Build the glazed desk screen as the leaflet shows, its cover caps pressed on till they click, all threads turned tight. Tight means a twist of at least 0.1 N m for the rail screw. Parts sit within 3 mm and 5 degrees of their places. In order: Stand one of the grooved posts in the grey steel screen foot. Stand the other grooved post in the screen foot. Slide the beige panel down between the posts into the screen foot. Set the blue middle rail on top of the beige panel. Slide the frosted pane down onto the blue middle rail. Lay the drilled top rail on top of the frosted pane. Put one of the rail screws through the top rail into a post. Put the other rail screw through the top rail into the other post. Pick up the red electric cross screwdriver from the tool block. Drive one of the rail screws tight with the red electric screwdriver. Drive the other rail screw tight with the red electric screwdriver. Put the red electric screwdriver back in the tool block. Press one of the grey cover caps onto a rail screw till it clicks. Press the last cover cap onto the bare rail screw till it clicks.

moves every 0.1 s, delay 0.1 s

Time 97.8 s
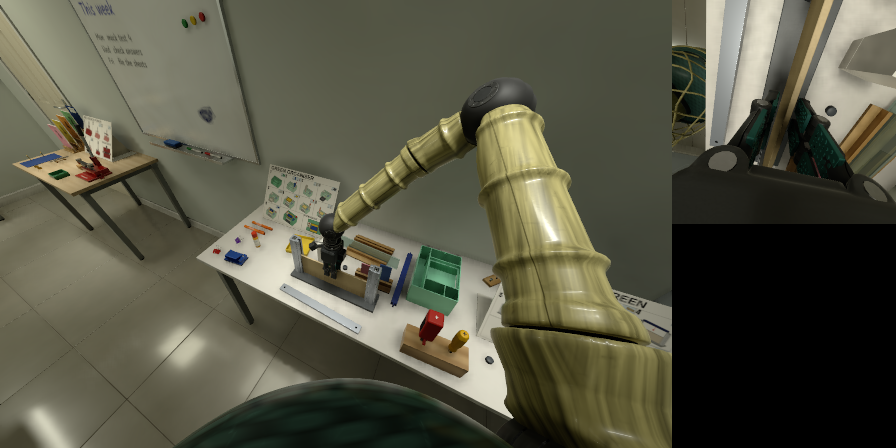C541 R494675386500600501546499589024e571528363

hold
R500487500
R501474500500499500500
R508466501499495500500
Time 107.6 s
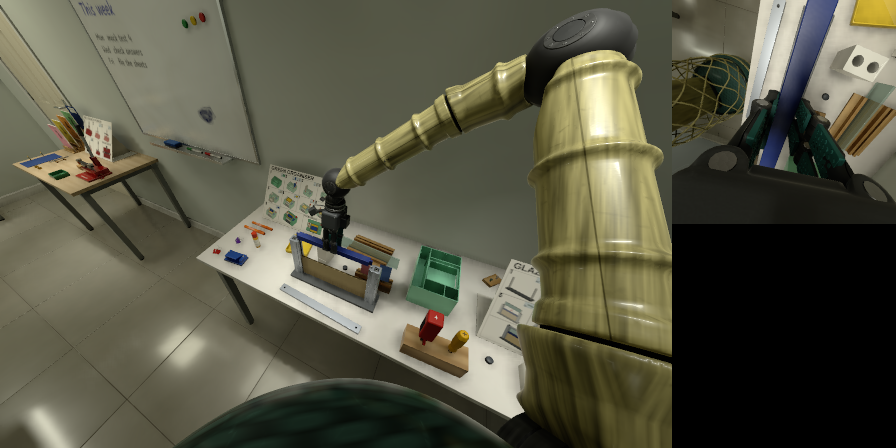C541 R494639385493599488546514588024e582507350

hold
hold
R500501500502500502500
R498502501503500504500
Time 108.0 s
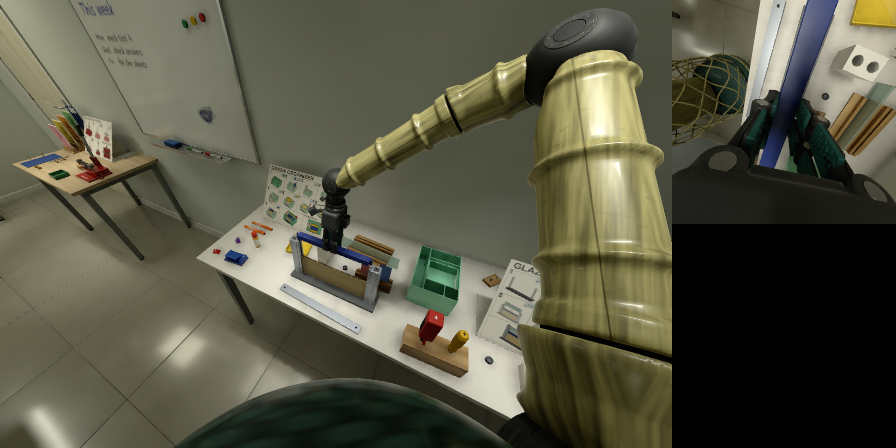C541 R494639385493599488546514588024e582507350

R499505500502500504500
R500507500
R501507500
R501506499
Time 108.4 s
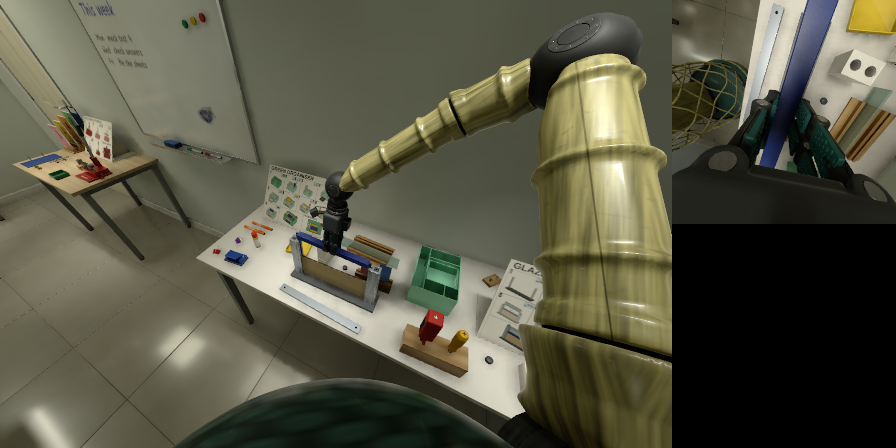C541 R494641386489599491545513588024e584508350

R502505498
R502504498500500500500
R501503499499501498500
R499504500
